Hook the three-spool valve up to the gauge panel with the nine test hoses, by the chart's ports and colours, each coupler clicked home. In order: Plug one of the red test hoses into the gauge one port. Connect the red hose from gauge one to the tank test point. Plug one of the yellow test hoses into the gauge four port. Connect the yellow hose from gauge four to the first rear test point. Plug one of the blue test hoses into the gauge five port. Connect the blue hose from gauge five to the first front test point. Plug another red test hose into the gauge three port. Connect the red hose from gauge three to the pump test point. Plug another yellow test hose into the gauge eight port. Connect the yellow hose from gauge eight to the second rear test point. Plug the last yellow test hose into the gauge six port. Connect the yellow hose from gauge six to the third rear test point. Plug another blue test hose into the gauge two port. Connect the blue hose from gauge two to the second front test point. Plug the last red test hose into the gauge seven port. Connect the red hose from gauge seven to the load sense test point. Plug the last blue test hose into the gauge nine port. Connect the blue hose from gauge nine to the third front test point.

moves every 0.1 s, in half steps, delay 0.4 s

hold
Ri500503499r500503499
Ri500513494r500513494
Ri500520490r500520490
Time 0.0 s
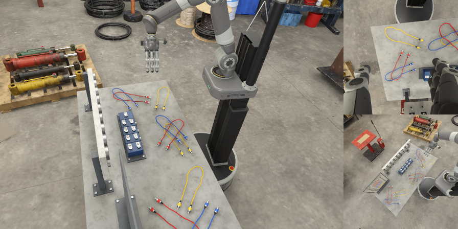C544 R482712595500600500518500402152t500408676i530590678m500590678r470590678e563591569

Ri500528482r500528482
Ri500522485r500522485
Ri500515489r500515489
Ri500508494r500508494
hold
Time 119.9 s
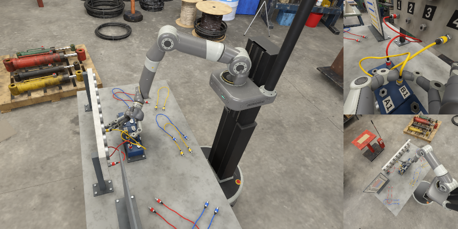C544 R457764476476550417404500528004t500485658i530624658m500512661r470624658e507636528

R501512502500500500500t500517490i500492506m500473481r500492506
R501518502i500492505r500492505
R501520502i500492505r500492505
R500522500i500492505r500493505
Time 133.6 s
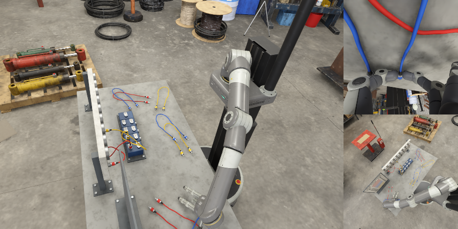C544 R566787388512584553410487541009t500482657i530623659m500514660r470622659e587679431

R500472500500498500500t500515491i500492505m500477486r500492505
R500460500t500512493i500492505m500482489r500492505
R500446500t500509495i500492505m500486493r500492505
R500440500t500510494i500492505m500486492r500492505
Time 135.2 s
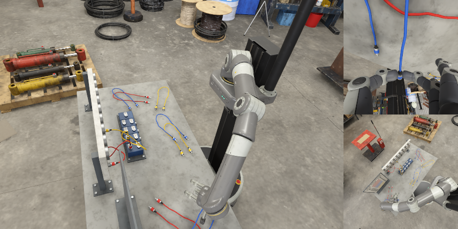C544 R565763387511584553409486540008t500482658i530597676m500513660r470594677e593657429

R482392458507436495500t500515491m500478486
R482394458507434495500t500516490m500475484
R483392461507432497500t500518488m500473481
R486390467508432499500t500519487m500472480
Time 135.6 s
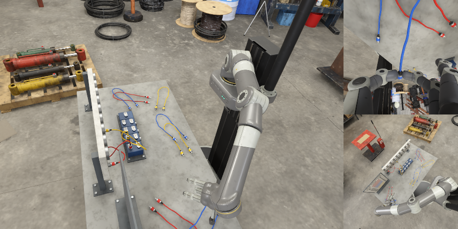C544 R561739379497583555402488512008t500482658i530597676m500513661r470594677e593649429

R488388472508432499500t500520487m500470479
R488388477506434499500
R490386482507434501500
R494384487507432501500
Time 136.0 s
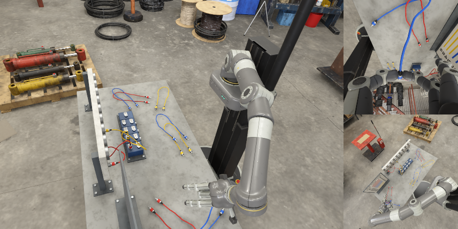C544 R557715370472582551408492463008t500482658i530597676m500513661r470594677e597644430

R499382492505432502500e549384562
R498382494506434504500e537388571
R499382498504436505500e523392577
R497380499503438503500
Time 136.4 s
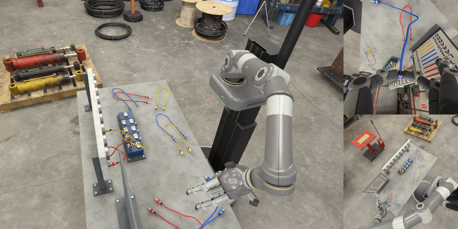C544 R553690365451580535438496422008t500483658i530597676m500514661r470594677e606625435

R498382501503448503500
R500384500502462504500
R499402498501478502500
R496428502501490502500
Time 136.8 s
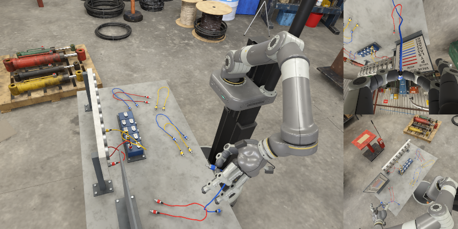C544 R553664363438578509484499401008t500483658i530597676m500514661r470594677e613600450

R481478521
R465520544
R446548567
R436560583499500498500
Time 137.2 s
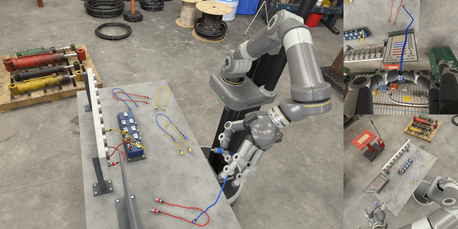C544 R553641362436577494510500400008t500483658i530597676m500514661r470594677e612586464

R432566589497498497500
R430568589494496496500
R430566589493496494500
R430566589495496493500
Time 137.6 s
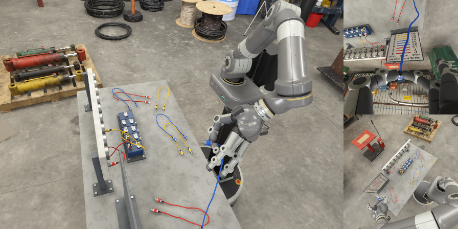C544 R543647373436576494510500401008t500483658i530597676m500514661r470594677e610580471

R430566589493494494500
R430566589492494492500
R431566591492494492500e479488533
R430568589492494492500
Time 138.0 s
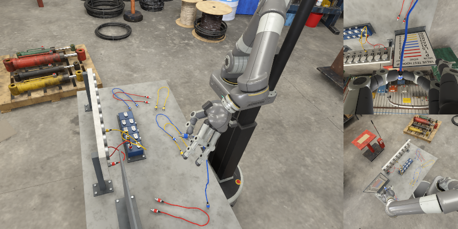C544 R528662393438578489513496401008t500483658i530597676m500514661r470594677e604572485

R432568589492494492500
R431564587493496494500
R440554574494496496500
R454542559494496496500
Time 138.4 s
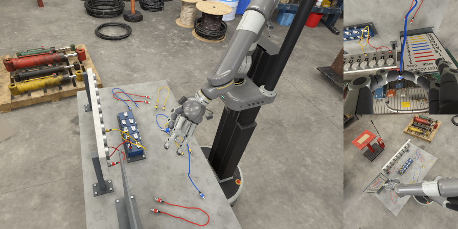C544 R512677412443580482517490402008t500483658i530597676m500514661r470594677e598568494

R461536552494496496500
R462534549
R465532544497498497500
R470530537497496497500t500519487i500499500m500471481
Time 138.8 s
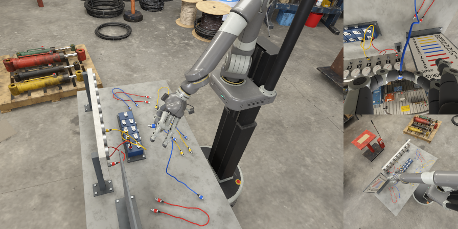C544 R499690430447581476520484403008t500483658i530597676m500514661r470594677e592568495

R470526537497496497500t500516489m500476485r500499500
R470526537497498497500t500515490i500498500
R469528540497498497500t500516489i500498501m500475484
R468532542497496497500t500514490i500497501m500477485r500499500
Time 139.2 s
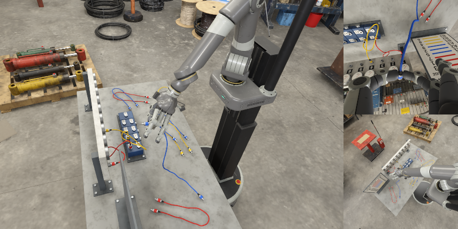C544 R491698440449581472522480404008t500483658i530597676m500514661r470594677e584569496

R465534546497498497500t500512492m500482489e447514519
R463534546495498498500t500511492i500499500e452516510
R455546557494496496500t500510493m500484491r500501500e439524511
R439558576493494494500e417536521
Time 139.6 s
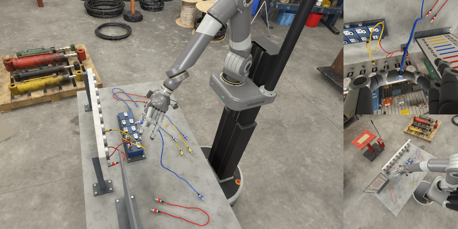C544 R484704448451582469523478405007t500483658i530594676m500514662r470593677e574571500

R428568590493494494500t500511493i500502500m500482490r500502500e404546531
R427568593493494494500t500513492m500479487e403552538
R430568589493496494500t500515490i500501500m500476484e408560540
R428568586494496496500t500517489m500473482e414566537
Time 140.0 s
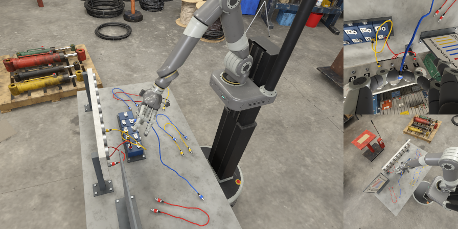C544 R475713459454582465525474407008t500483658i530593677m500514662r470593677e561575503

R426568580495496498500t500518487m500471479
R427566573497498497500t500519486m500469477
R435558550
R445546519
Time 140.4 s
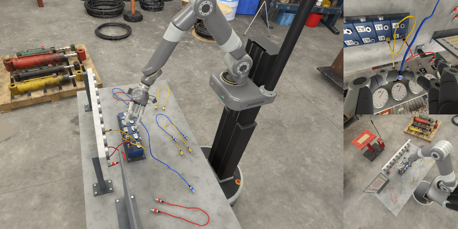C544 R459729479460582459528468409008t500483658i530594677m500514662r470595677e541586511

R460532498
R474518490
R485508491
Rt500517488i500499500m500472480r500499500
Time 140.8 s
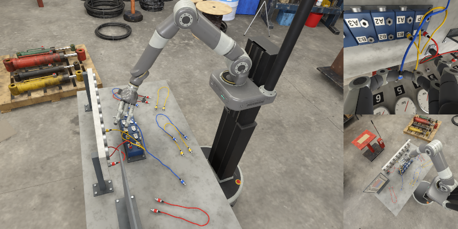C544 R444743492462582456529465411008t500483658i530594677m500514662r470594677e525601518

R498500496t500514491i500497501m500476485r500497501
Rt500511493i500495502m500481489r500496501
Rt500510494i500498501m500484490
Ri500500499r500500499
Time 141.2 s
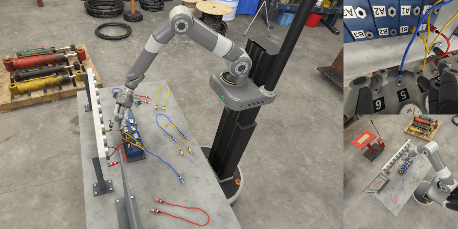C544 R439747491462582456528466411008t500483658i530594677m500514662r470594677e520608517

Ri500503499r500502499
hold
Ri500503499r500503499
R496500500501496502500
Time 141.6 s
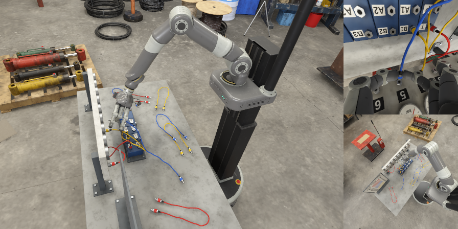C544 R439747491462581457528466410008t500483658i530591678m500514662r470590678e520608517

R489500500502492504500
R485502500503490503500
R484502498503490503500
R485500496
R485500496501498502500
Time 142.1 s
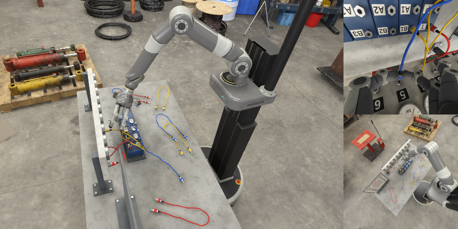C544 R439747491462581456530466411008t500483658i530594677m500514662r470593676e520608517

R487500495
R488498497
R490498498
R493500499
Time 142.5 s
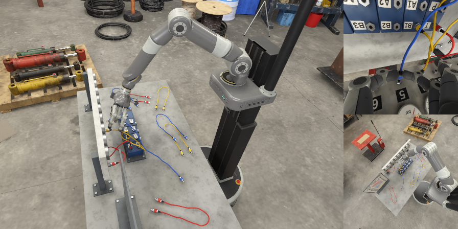C544 R435747490463581455536468412008t500483658i530594677m500514662r470594676e519611516

R492500497
R492500497
R493500499
R492498497t500511493m500482488
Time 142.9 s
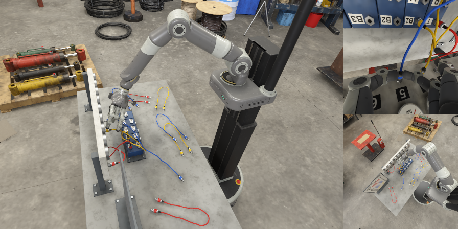C544 R433747489463581456536469412008t500483658i530594677m500514662r470594676e518612515

R489498496t500513492m500479486r500501500
R488500497t500515491m500476484
Rt500516489m500473481
R492498497t500518488m500470479
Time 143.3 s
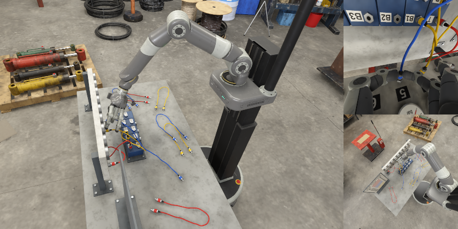C544 R431747489463581456536469412008t500483658i530594677m500514662r470594676e517613515

Rt500519487m500469477
hold
Rt500518489m500471480
R495498498t500508495m500486492
